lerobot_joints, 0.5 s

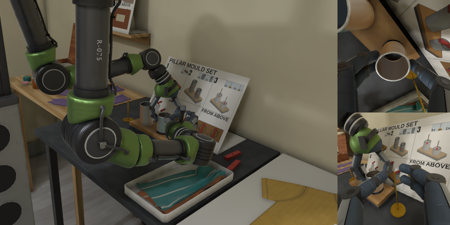R joints 8 -12 86 91 -86 -16, 492 -69 952, 79 61 0, 61 -79 0, 20, tips 0 -19 145, 12 18 147, -12 18 146. L joints -15 6 94 20 -67 148, 538 65 889, -1 1 -100, 71 -71 -1, 49, tips 0 33 145, 12 -33 147, -12 -33 146. Torso joints 714. Base. Camera -279 -756 1394, 66 65 -39, 71 -70 5
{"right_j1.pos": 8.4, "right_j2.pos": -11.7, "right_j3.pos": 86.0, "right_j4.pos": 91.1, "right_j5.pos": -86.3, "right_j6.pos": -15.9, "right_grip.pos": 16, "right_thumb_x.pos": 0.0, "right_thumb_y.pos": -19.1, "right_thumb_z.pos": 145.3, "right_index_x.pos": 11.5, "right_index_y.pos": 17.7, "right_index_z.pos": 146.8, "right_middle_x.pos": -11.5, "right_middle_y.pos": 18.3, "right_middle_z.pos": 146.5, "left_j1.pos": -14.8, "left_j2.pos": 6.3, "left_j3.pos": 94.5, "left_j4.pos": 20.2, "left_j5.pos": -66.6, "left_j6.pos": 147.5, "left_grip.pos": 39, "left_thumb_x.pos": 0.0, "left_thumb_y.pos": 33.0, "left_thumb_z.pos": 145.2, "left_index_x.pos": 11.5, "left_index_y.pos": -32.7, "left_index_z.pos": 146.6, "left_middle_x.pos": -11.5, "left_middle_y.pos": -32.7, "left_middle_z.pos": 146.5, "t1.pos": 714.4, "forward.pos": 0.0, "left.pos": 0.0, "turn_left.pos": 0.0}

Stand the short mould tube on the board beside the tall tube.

{"right_j1.pos": 8.4, "right_j2.pos": -11.7, "right_j3.pos": 86.0, "right_j4.pos": 91.1, "right_j5.pos": -86.3, "right_j6.pos": -15.9, "right_grip.pos": 16, "right_thumb_x.pos": 0.0, "right_thumb_y.pos": -19.3, "right_thumb_z.pos": 145.9, "right_index_x.pos": 11.5, "right_index_y.pos": 18.0, "right_index_z.pos": 146.9, "right_middle_x.pos": -11.5, "right_middle_y.pos": 18.1, "right_middle_z.pos": 147.2, "left_j1.pos": -14.4, "left_j2.pos": 5.9, "left_j3.pos": 93.6, "left_j4.pos": 20.8, "left_j5.pos": -65.3, "left_j6.pos": 146.7, "left_grip.pos": 27, "left_thumb_x.pos": 0.0, "left_thumb_y.pos": 21.4, "left_thumb_z.pos": 142.4, "left_index_x.pos": 11.5, "left_index_y.pos": -22.9, "left_index_z.pos": 144.7, "left_middle_x.pos": -11.5, "left_middle_y.pos": -23.0, "left_middle_z.pos": 144.6, "t1.pos": 714.5, "forward.pos": 0.0, "left.pos": 0.0, "turn_left.pos": 0.0}
